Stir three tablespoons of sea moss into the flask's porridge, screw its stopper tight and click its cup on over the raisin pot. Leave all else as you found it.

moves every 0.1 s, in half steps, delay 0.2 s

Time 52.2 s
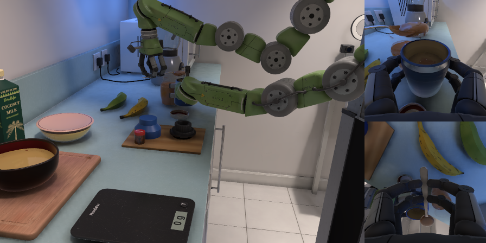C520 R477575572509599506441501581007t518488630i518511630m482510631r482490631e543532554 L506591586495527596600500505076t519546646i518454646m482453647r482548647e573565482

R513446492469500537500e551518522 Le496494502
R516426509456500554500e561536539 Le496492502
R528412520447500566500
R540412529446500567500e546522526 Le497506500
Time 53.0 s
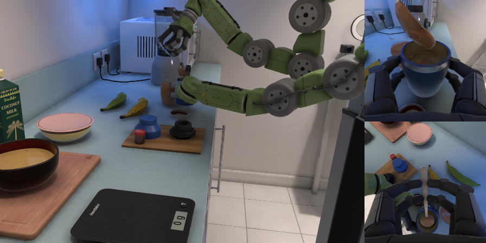C520 R490549574442566453439503579007t518488630i518511630m482510631r482490631e575553565 L506591586495527596600500505076t519546646i518454646m482453647r482548647e573565482

R584476558450500565500
R581490556453500562500
R574500551457500555500
R562508545464500546500
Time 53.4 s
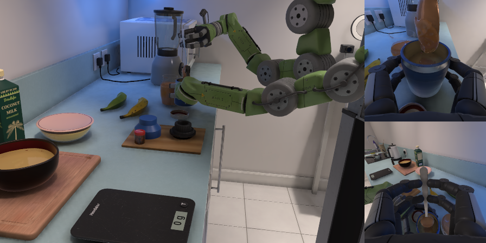C520 R504542585423518438438503578007t518488630i518511630m482510631r482490631e588564566 L506591586495527596600500505076t519546646i518454646m482453647r482548647e573564482

R550510536470500538500
R540508527479500529500
R529506518485500521500
R519502509491500513500
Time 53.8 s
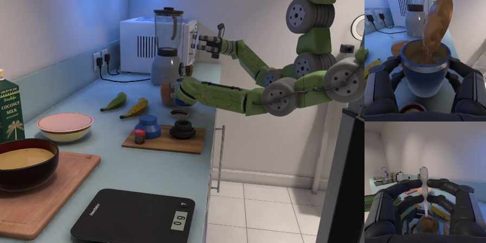C520 R516543595424476439437503578007t518488630i518511630m482510631r482490631e595573563 L506591586495527596600500505076t519546646i518454646m482453647r482548647e573564482

hold
hold
hold
hold
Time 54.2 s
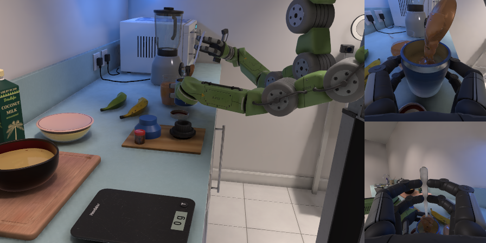C520 R518544596426469440437503577007t518488630i518511630m482510631r482490631e595574563 L506591586495527596600500505076t519546646i518454646m482453647r482548647e573564482

hold
R502470497
R502446497
R504448498
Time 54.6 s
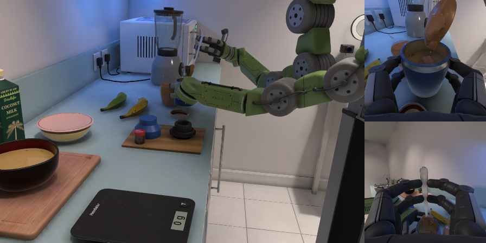C520 R518543596426469441437503577007t518488630i518511630m482510631r482490631e595574563 L506591586495527596600500505076t519546646i518454646m482453647r482548647e573564482

hold
R504546498
R504602498
hold
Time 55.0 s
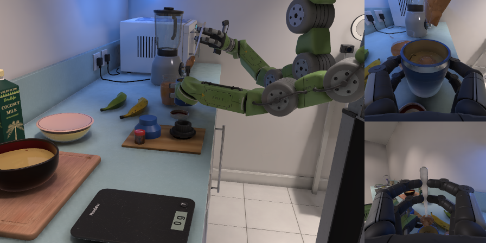C520 R518536596426470440437502577007t518488630i518511630m482510631r482490631e594572564 L506591586495527596600500505076t519546646i518454646m482453647r482548647e573564482

R502498497
R502474497
R505480496
R505488496
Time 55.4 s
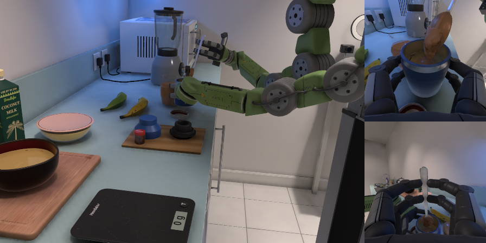C520 R518546596426469440437503577007t518488630i518511630m482510631r482490631e595575563 L506591586495527596600500505076t519546646i518454646m482453647r482548647e573564482

hold
hold
hold
hold
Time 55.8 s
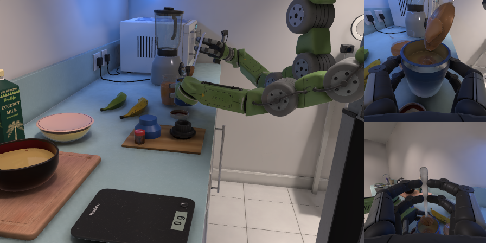C520 R518545596426469440437503577007t518488630i518511630m482510631r482490631e595575563 L506591586495527596600500505076t519546646i518454646m482453647r482548647e573564482

hold
hold
hold
hold
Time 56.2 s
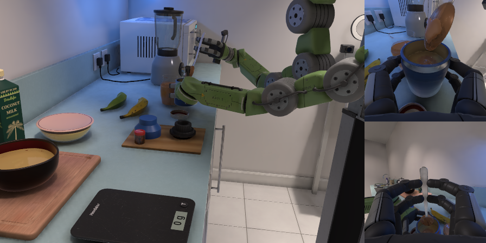C520 R518545596426469440437503577007t518488630i518511630m482510631r482490631e595575563 L506591586495527596600500505076t519546646i518454646m482453647r482548647e573564482

hold
hold
hold
hold
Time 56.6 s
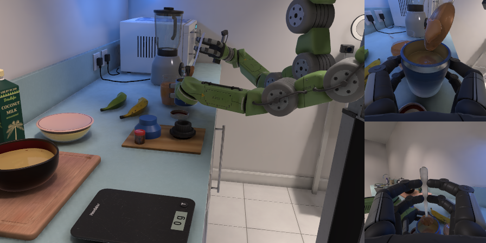C520 R518545596426469440437503577007t518488630i518511630m482510631r482490631e595575563 L506591586495527596600500505076t519546646i518454646m482453647r482548647e573564482

R470478473522500474500
R437462447540498448500
R430464440545500441500
R433474446543500445500
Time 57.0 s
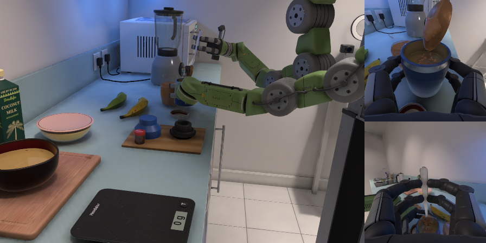C520 R513543592423486438437503577007t518488630i518511630m482510631r482490631e594574563 L506591587495527596600500505076t519546646i518454646m482453647r482548647e573564482

R430482457539500449500
R426490473537502453500
R426498500530502462500
R427504526522502474500
